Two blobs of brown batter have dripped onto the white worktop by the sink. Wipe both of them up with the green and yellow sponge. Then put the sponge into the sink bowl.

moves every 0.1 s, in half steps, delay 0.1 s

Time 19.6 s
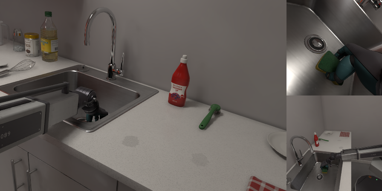C524 R460652503500600500536500593046t517513623i521575623m504573624r488569620l472569608e445598452

hold
Rt498503500i500498500m500500499r500499500l500501500
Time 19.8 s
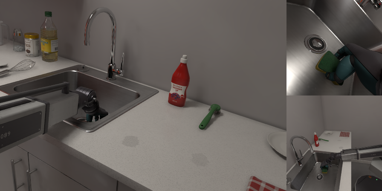C524 R460652503500600500536500593046t517513623i521575623m504573624r488569620l472569608e445598452

Rt498499500i500505500m500507500r500508501l500509499
Rt498494500i500512500m500514500r500517500l500515498
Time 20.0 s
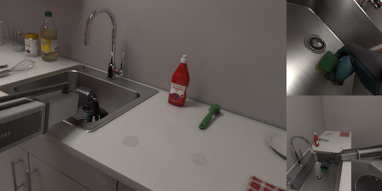C524 R460652503500600500536500593048t517512623i521576623m504574623r488570620l472570608e445598452

Rt498493499i500513499m500515499r500514500l500516497
Ri500510499m500511499r500515498l500513497
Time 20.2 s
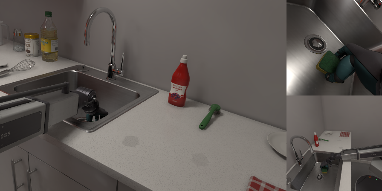C524 R460652503500600500536500593061t516508623i521584623m504583624r487582620l472580606e445598452

Rt500497499m500505500r500508499
Ri500501500r500504499
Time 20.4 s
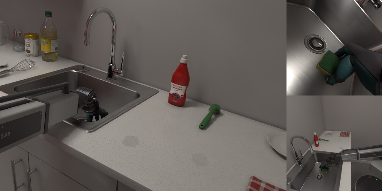C524 R460652503500600500536500593071t515505622i521591622m504591623r487591619l472590604e445598452

Rt500501500
R502492498t500496500i500503499m500504499r500503500l500504498
